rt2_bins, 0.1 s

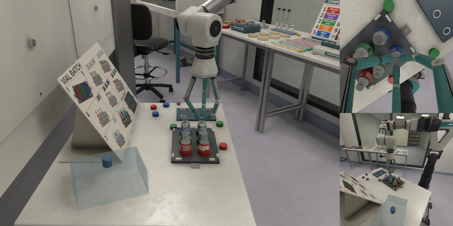R 339 -420 78, 0 0 -100, -100 -2 0, 15, tips 0 -14 199, 12 6 200, -12 7 200. Base. Camera 709 395 536, -27 -85 -45, -95 31 -1

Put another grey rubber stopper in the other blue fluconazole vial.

0 128 128 128 128 128 128 235 128 127 128 130 129 128 127 129 128 128 128 128
